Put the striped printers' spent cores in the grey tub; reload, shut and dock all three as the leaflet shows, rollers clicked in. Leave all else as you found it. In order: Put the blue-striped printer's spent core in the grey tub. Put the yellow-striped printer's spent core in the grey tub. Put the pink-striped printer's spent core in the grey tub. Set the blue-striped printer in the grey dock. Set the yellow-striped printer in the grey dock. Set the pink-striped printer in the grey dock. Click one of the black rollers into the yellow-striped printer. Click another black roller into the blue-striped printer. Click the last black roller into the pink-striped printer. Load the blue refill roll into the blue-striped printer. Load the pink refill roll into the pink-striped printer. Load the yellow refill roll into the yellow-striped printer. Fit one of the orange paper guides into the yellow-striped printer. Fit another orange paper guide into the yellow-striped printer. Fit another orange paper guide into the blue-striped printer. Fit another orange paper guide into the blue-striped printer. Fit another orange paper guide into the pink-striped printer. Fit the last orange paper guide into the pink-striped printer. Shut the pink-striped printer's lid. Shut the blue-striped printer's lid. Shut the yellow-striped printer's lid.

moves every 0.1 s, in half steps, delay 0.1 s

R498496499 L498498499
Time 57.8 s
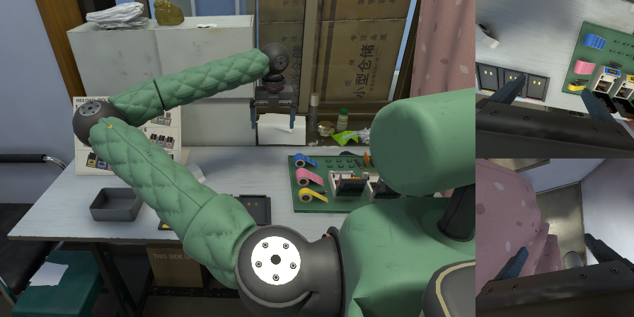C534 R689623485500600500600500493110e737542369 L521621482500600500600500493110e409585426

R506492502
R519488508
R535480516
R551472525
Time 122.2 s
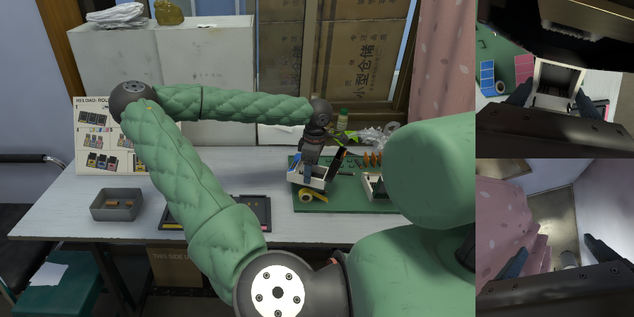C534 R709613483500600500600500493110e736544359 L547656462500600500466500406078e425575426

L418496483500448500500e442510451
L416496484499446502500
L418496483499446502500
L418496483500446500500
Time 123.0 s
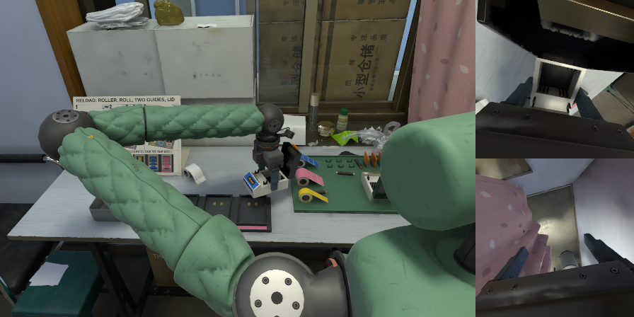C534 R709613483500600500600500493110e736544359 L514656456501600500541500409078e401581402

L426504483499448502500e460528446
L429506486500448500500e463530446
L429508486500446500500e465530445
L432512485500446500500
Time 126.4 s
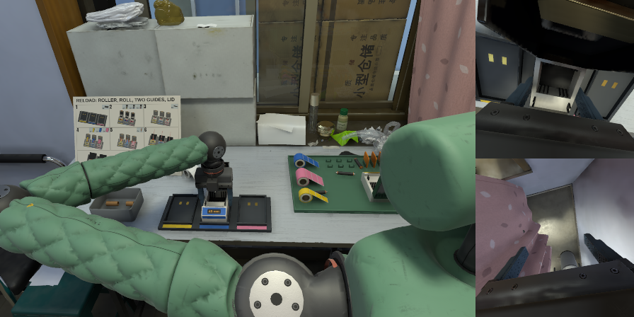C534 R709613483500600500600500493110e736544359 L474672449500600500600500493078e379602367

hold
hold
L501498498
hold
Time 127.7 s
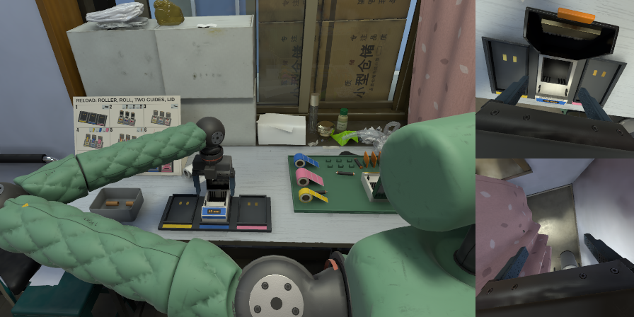C534 R709613483500600500600500493110e736544359 L474658449500600500599500483098e379599366

L522422501499554502500
L546440504499556502500
L573458508500556500500e535442567
L599478510500556500500e550434588
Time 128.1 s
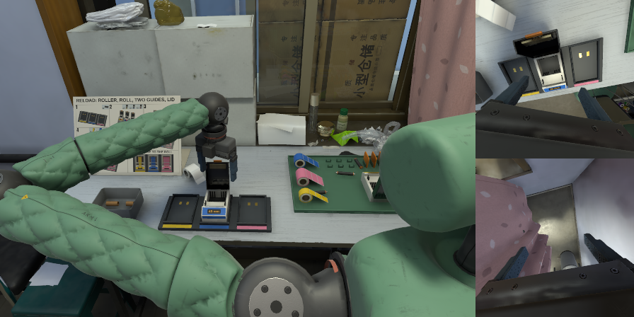C534 R709613483500600500600500493110e735544359 L479641449500600500584500446098e381593370

L613492510500556500500e562436602
L619498512500556500500e570444608
L622498512501556498500e580446607
L622498512501556498500
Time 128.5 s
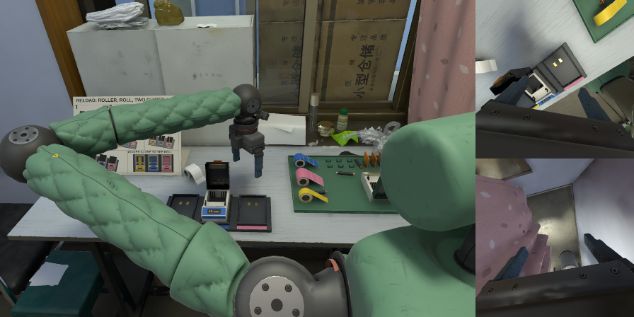C534 R709613483500600500600500493110e735544359 L503639452499600500554500416098e393579390

L622498512501556498500
L622500512500556500500e597470602
L619498512500554500497e600472594
L622496512501556498497e608480593
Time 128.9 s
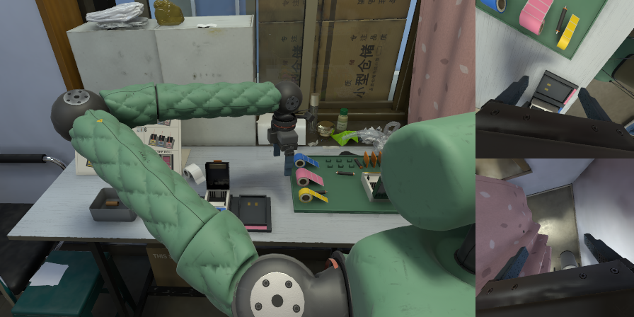C534 R709613483500600500600500493110e736544359 L530639455499600500514500401098e413570411

L621498513500556497500e606490586
L619498512500556497500e607496580
L619498512501558498500e610502577
L621496513501558498500e615506573
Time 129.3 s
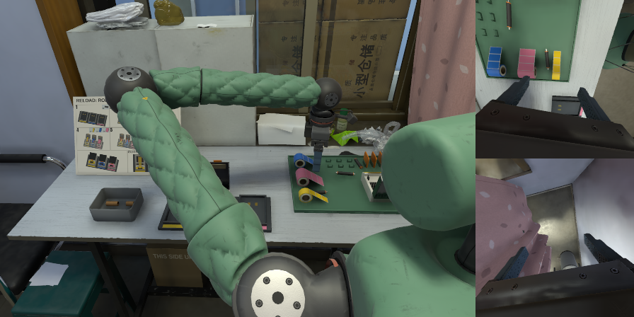C534 R709613483500600500600500493110e736544359 L557639458499600499471499404095e436565429

L619498512501556498500e617512567
L621498513501556498500e617514560
L617500513501556498500e617520553
L606506510501554498500e608526546
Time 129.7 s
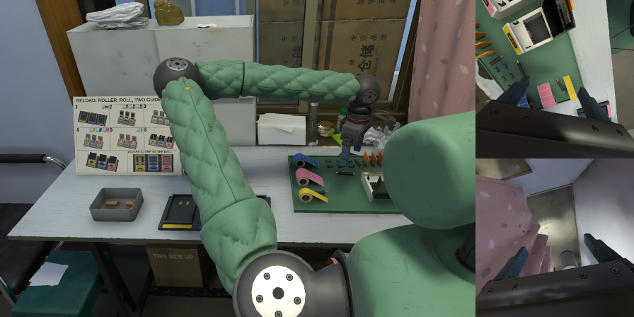C534 R709613483500600500600500493110e736544359 L584639461499600500433499426095e460566443

L593514511501554498500e597532540
L570526509501554498500e577540533
L551542505500556500500e558548529
L534552505501556498500e543554526
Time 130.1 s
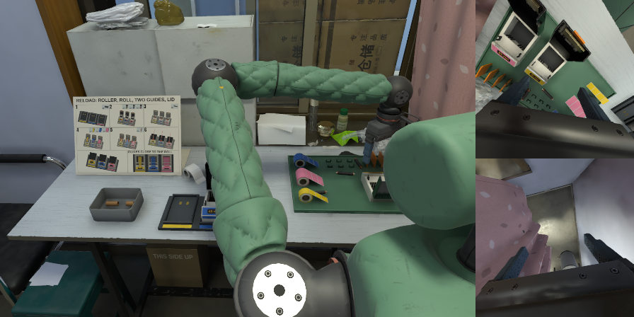C534 R709613483500600500600500493110e735544359 L605643463499600500409499460095e480571450

L519556501501550498500e529552521
L507550500501540498500
L501540498500530500500
L500524497500518500500
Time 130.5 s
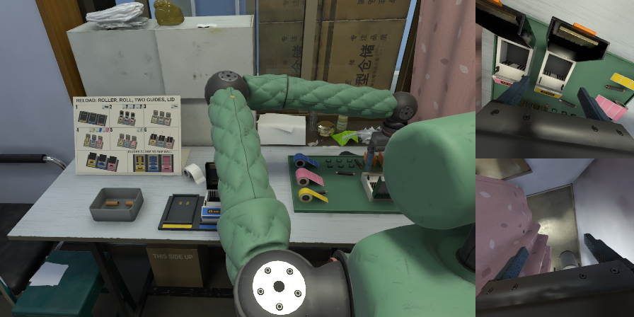C534 R709613483500600500600500493110e735544359 L611655464500600500400500497095e486580454

L498512499501510498500
L498504499
L497502498500500500500
hold
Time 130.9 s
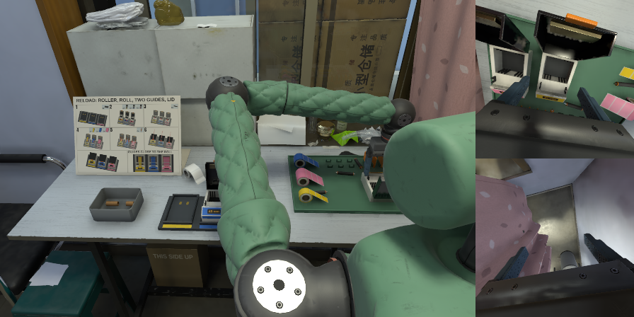C534 R709613483500600500600500493110e735544359 L611659464500600500400500507095e486583455

L498500499
hold
hold
hold
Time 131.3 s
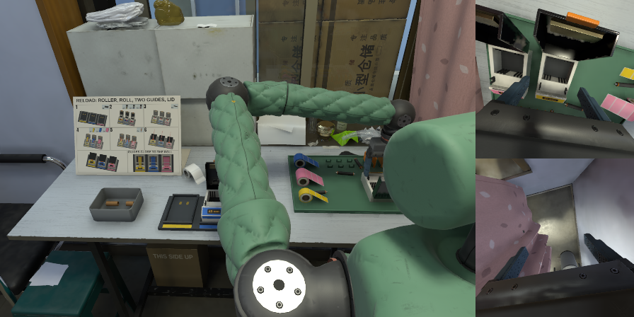C534 R709613483500600500600500493110e735544359 L611660464500600500400500506095e486584455

hold
L497496498
L495496496
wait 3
L498520499
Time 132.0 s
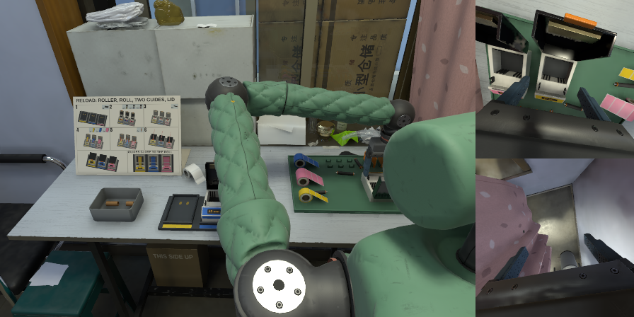C534 R709613483500600500600500493110e735544359 L610660464500600500400500506095e486584455

L498542496e511528508
L498550496e511528508
L498546499
L498536499
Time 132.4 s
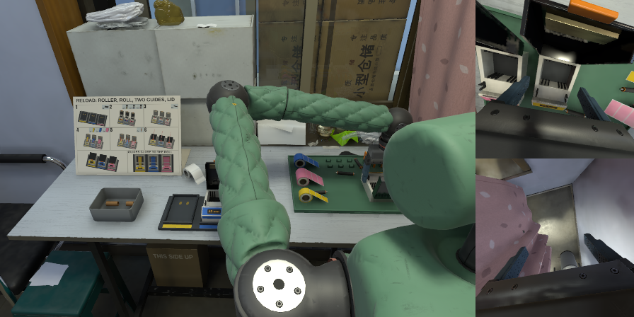C534 R709613483500600500600500493110e735544359 L610667464500600500400500506095e486587456

L498522499
L500508497
hold
hold
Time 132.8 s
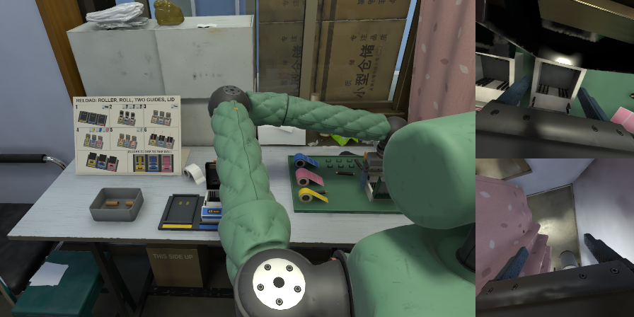C534 R709613483500600500600500493110e735543359 L610674464500600500400500506095e487590457

L498496499500500500460
L498496499500500500460
L498496499500500500460
L497498498500500500460
L498498499500500500490
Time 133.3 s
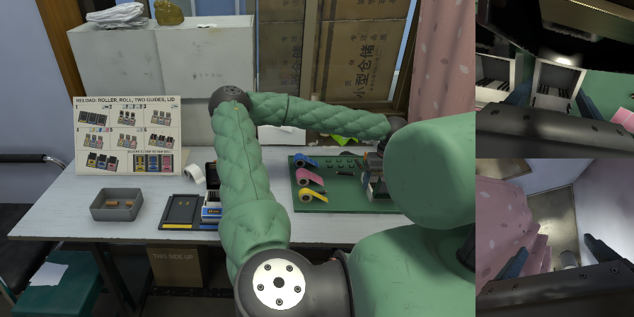C534 R709613483500600500600500493110e735544359 L610673464500600500400500506078e487590457

L498498499500500500490
L498498499500500500490
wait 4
L497484498
L495468496500498500500
L482450497500492500500e487478493
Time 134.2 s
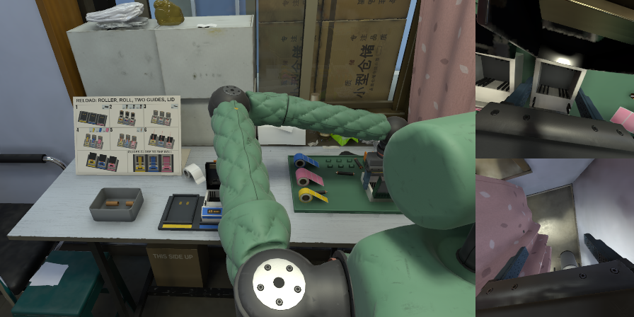C534 R709613483500600500600500493110e735544359 L610673464500600500400500506078e487590457

L465434494500482500500e469468488
L445416495500472500500e447462481
L431408492500464500500e434456475
L424404492500458500500e433452469
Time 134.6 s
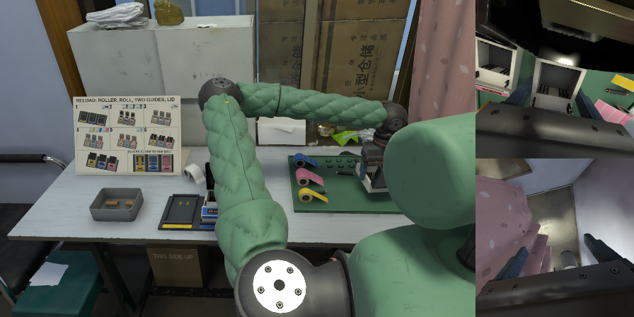C534 R709613483500600500600500493110e735544359 L603659463500600500400500493078e479582454

L417404492500456500500e425454463
L407414492500452500500e417460457
L398432491500450500500e412470454
L387450490500446500500e404480448
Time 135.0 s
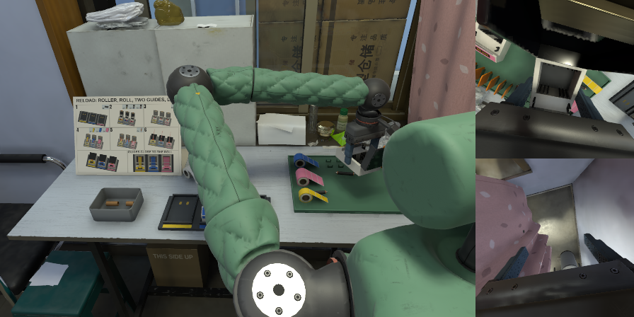C534 R709613483500600500600500493110e736544359 L586640462500600500408500461078e461571445

L378470488500444500500e398494443
L372486489499444502500e396504439
L372494489499444502500e400510437
L371496488500442500500e397518431
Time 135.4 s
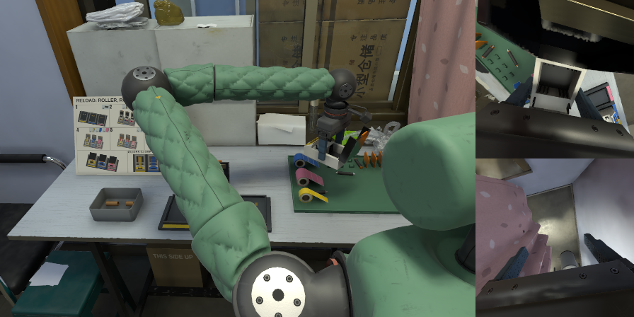C534 R709613483500600500600500493110e736544359 L560634460500600500431500428078e437568431

L373496487500444500500e402520427
L373498487500444500500e409522422
L375498489500444500500e413528420
L372498489499444502500e417536417
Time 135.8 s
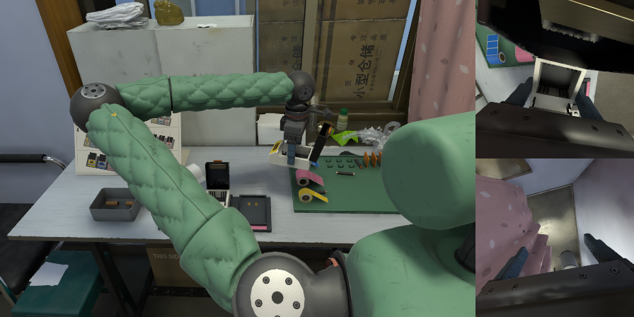C534 R709613483500600500600500493110e736544359 L533633458501600501468501405078e414571413

L372496489499444502500e420542415
L373498487500444500500e427544413
L373496487500444500500e432544409
L372496489499444502500e440548412
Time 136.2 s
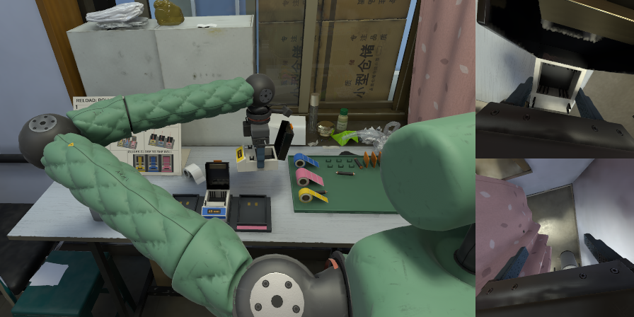C534 R709613483500600500600500493110e736544359 L506634455501600500510500400078e395580393

L372498489499444502500e446550411
L377498490500446500500
L375498489500444500500
L378500488499444502500
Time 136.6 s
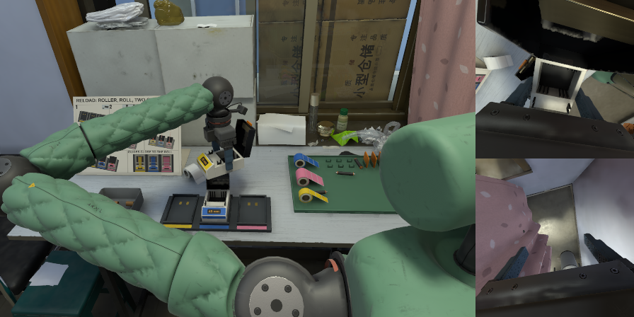C534 R709613483500600500600500493110e736544359 L478633453501600500550500413078e382592371

L384506490499444502500
L401522493500444503500
L421542493500444503500
L446560496499448502500
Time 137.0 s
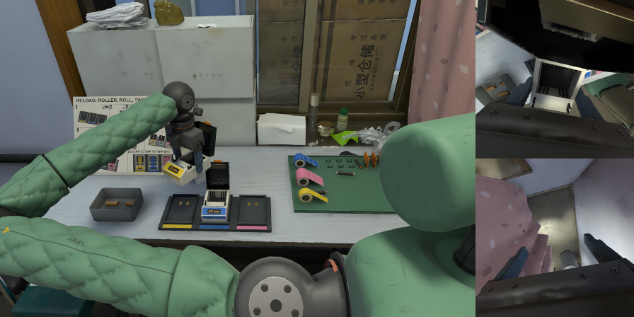C534 R709613483500600500600500493110e736544359 L452638451500600500584500446078e375607352

L466574495500450500500
L485578497500456500500
L497574498500462500500
L501560498500470500500
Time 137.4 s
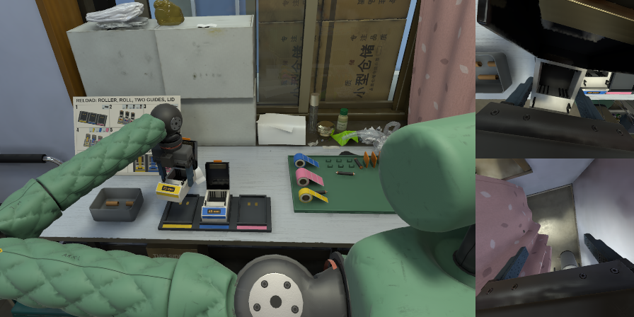C534 R709613483500600500600500493110e735544359 L445652451500600500597500475078e374612347

L501542498502480501500
L501522498502488501500
L502508497500494500500
L502502497
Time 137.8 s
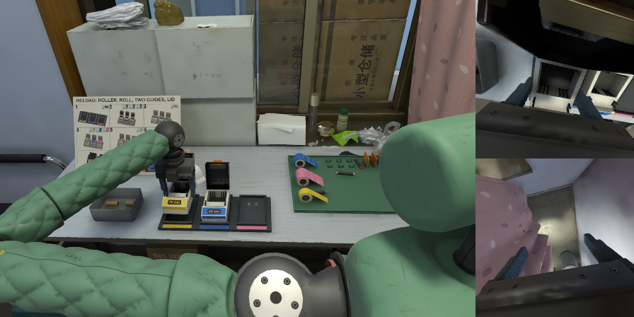C534 R709613483500600500600500493110e735544359 L445663451500600500600500492078e373613346

L501500498
L501498498
hold
L501496498
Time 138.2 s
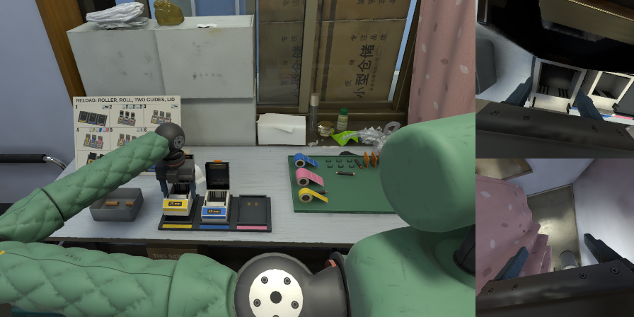C534 R709613483500600500600500493110e735544359 L445664451500600500600500493078e373613346

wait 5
L504494498
hold
hold
hold
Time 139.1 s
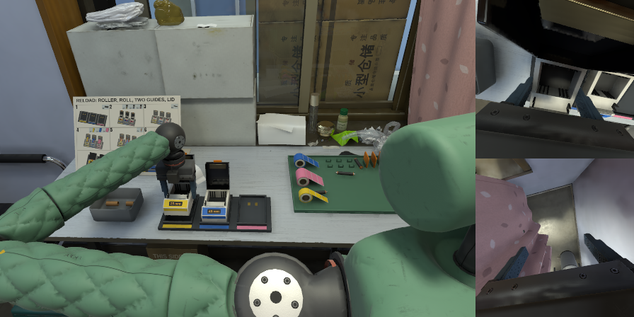C534 R709613483500600500600500493110e735544359 L445664451500600500600500493078e373613347

L501510498
L501526498499498502500
L501528498
L501520498500500500500
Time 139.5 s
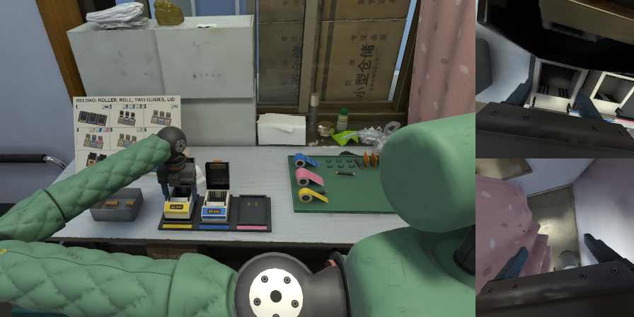C534 R709613483500600500600500493110e735544359 L446669451500600499600500494078e373613347

L501512498
L501508498
L501502498
hold
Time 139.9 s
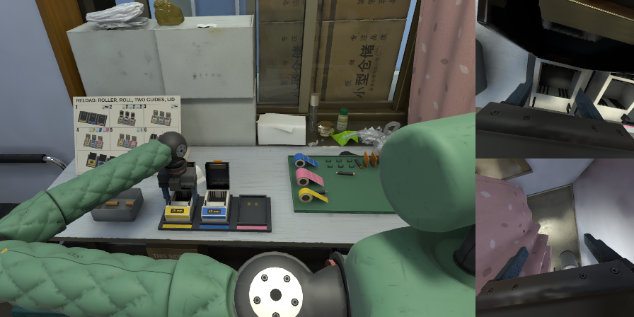C534 R709613483500600500600500493110e735544359 L445672451500600500600500493078e373614347

hold
L501500498500500500520
hold
hold
hold
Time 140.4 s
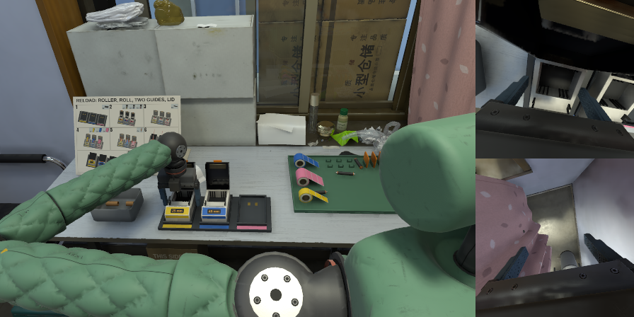C534 R709613483500600500600500493110e735544359 L446672451501600499600499493098e373614347

hold
hold
L501482498
L501466498
L502448497
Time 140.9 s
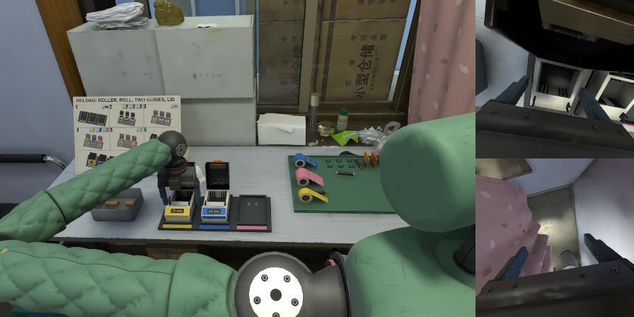C534 R709613483500600500600500493110e735544359 L446669451500600500600500493098e373614347

L502434497
L501412498
Re495500514 L504398498500502503500e505472521
L526398499500512503500e507460535
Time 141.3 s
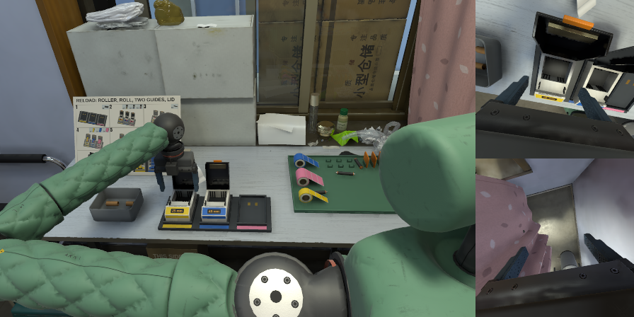C534 R709613483500600500600500493110e735544359 L446655451500600500600500493098e374612347

L552400503500524500500e513450554
L585438505500538500500e520444571
L610480505499550502500e528438587
L621492506499558502500e534432593
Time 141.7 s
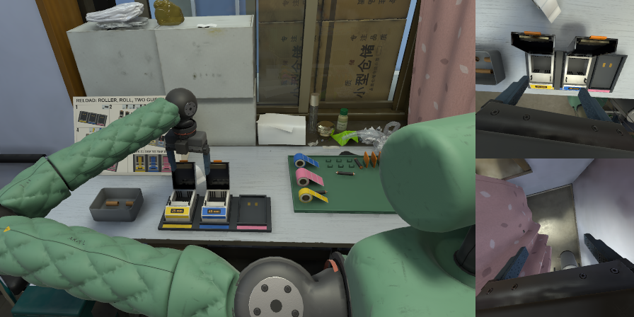C534 R709613483500600500600500493110e736544359 L460639452500600500596501471098e376604356

L621498506500558500500
L617498506501554498500
L619498507500556497500
L619498507498556499500e559446602
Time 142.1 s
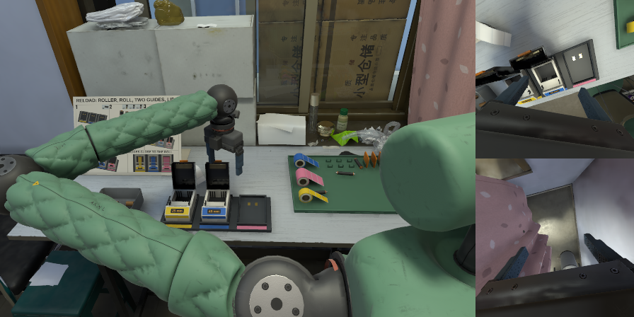C534 R709613483500600500600500493110e735544359 L486639454499600500575501434098e384591376

L620498508500556500500e568444604
L617498508501554498500e572454599
L616500507501556498503e577464598
L616498507501556498500e583470597
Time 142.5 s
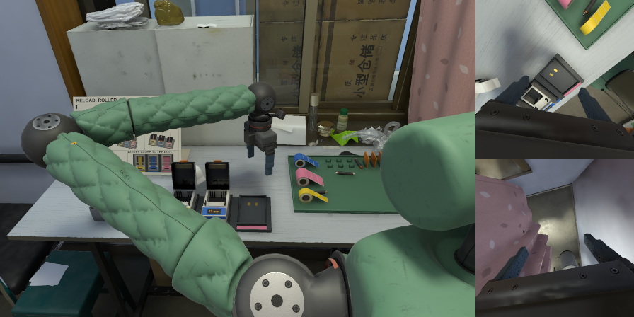C534 R709613483500600500600500493110e736544359 L512639456499600500540501409098e398579397

L616498507498554499500e589474596
L619498507498556499500e595476594
L616498507501556498500e597484587
L615498509501554498500e598492583
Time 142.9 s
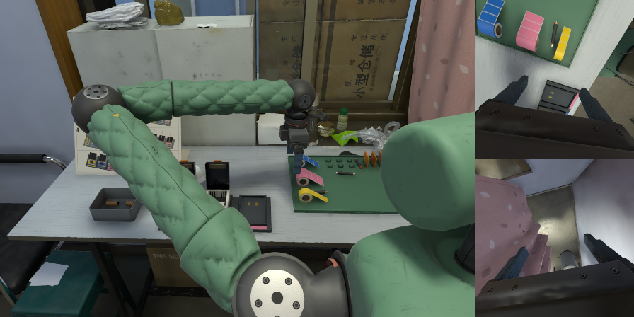C534 R709613483500600500600500493110e736544359 L539639457499600500498500400101e417572417

L616498507501554498500e603494579
L617498506501556498500e609496574
L613496508501556498500e610500567
L613498508500554500500e609510564
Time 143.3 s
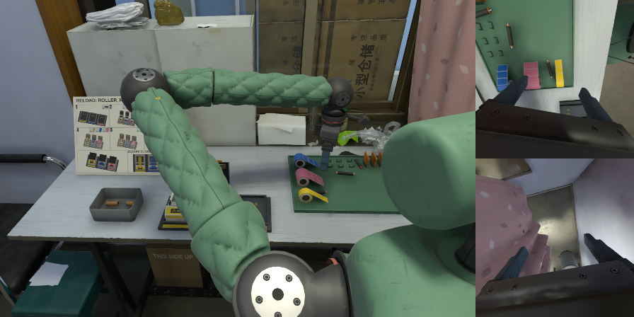C534 R709613483500600500600500493110e736544359 L565639459499600500457500410101e439569433

L617498508500556500500e616512562
L616498507500556497500e612516554
L616498507500556497500e613520549
L609506507501552498500e612526544
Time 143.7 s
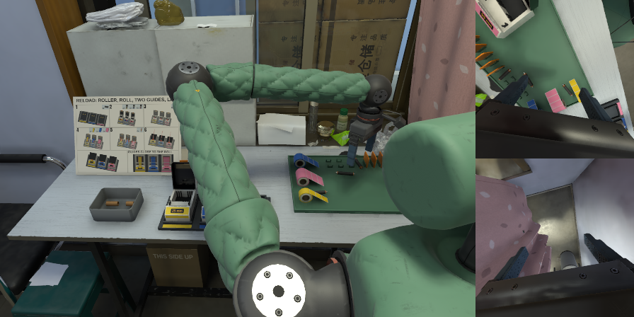C534 R709613483500600500600500493110e735544359 L591639461499600500423499436101e463569445

L604514506501550498500e609530537
L595524505501546498500e603536532
L587530506501542498500e593540528
L580538506501538498500e588542524
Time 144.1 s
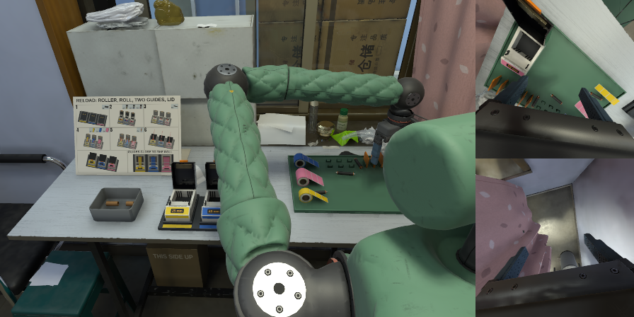C534 R709613483500600500600500493110e735544359 L614644463499600500405499468101e486574453

L571544504501534498500e582544520
L566544504500532500500e577544516
L561542505500530500500e572544513
L548534502501524498500e557538509
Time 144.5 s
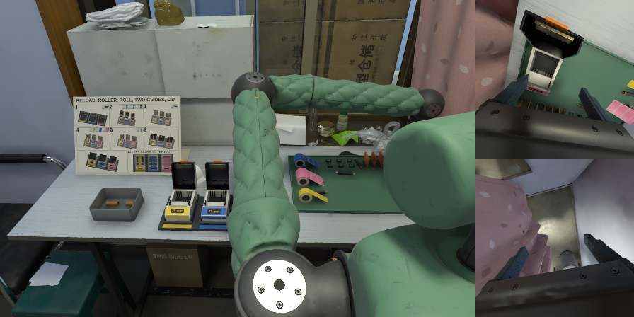C534 R709613483500600500600500493110e735543359 L630654464499600500400499494101e503581457

L534526500501518498500
L519512501501510498500
L507506500501506498500
L501502498
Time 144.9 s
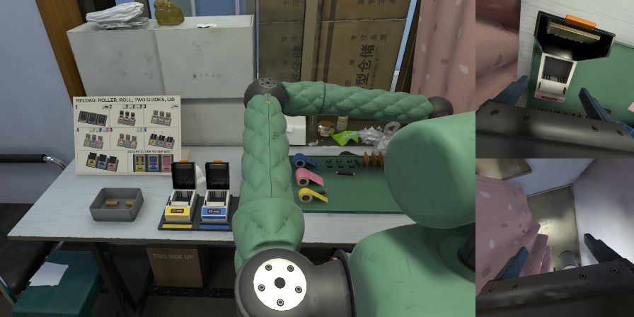C534 R709613483500600500600500493110e735543359 L637659465500600500400500507101e512587458

L500502497
hold
hold
hold
hold
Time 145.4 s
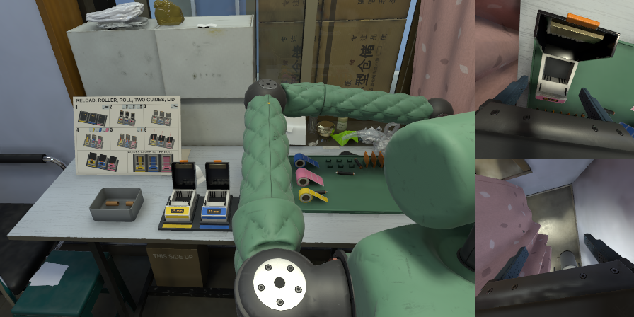C534 R709613483500600500600500493110e735543359 L638660465500600500400500507101e512587458

hold
L496498499
L494498498
hold
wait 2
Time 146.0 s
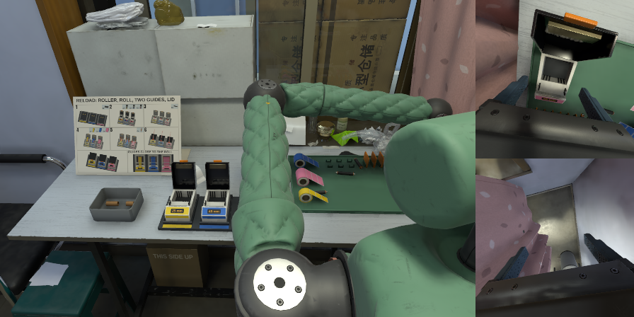C534 R709613483500600500600500493110e735543359 L637660465500600500400500507101e511587458

L498518499
L500540497
L500550497e518534506
L498546499e516530505
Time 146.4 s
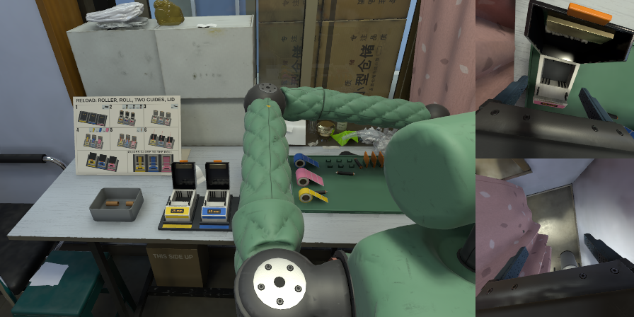C534 R709613483500600500600500493110e735543359 L637666464500600500400500507101e512590458

L497534498e512526504
L497520498
L498508499
L498500499
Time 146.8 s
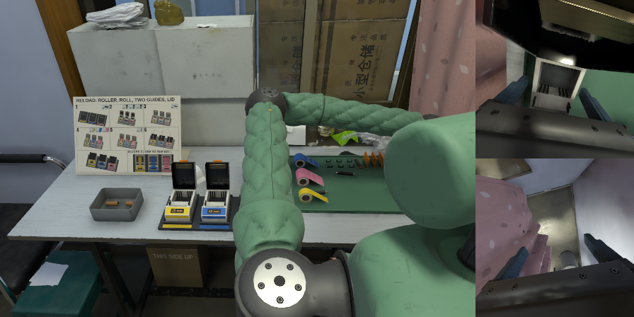C534 R709613483500600500600500493110e735543359 L637673464500600500400500507101e513593459

hold
L497496498500500500460
L497496498500500500460
L498496499500500500460
L498498499500500500490
